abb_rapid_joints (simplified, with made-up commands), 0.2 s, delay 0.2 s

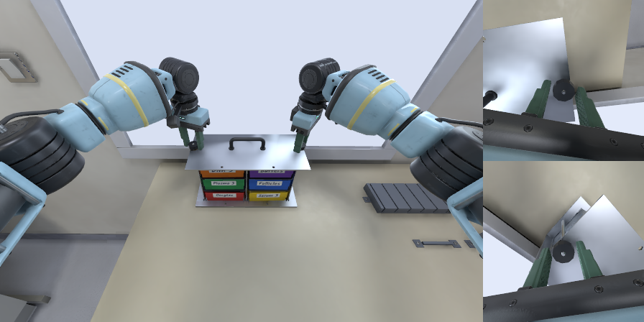R joints 101 21 -74 59 78 -99 162, 620 -185 214, -1 0 -100, -82 58 1, 40. L joints 104 16 -80 56 81 -96 -162, 623 149 214, 0 1 -100, 36 93 1, 40. Torso joints 471. Base. Head 0 44. Camera 152 0 595, 72 0 -69, 0 -100 0
T_ROB_R: MoveAbsJ [101.2,20.7,-73.8,58.9,77.7,-98.9,161.6], v10, fine, tool0;
T_ROB_R: g_MoveTo 39.7;
T_ROB_L: MoveAbsJ [104.2,16.2,-79.6,55.9,81.4,-96.0,-162.4], v10, fine, tool0;
T_ROB_L: g_MoveTo 39.6;
Set_torso [471.5];
Set_base [0.0,0.0,0.0];
Set_head [-0.1,44.0];

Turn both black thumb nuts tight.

T_ROB_R: MoveAbsJ [101.9,21.0,-75.3,58.7,78.4,-98.7,118.3], v30, fine, tool0;
T_ROB_L: MoveAbsJ [103.0,16.1,-77.2,56.8,79.5,-97.5,-118.4], v50, fine, tool0;
Set_base [0.0,0.1,0.0];
Set_head [-0.2,44.0];
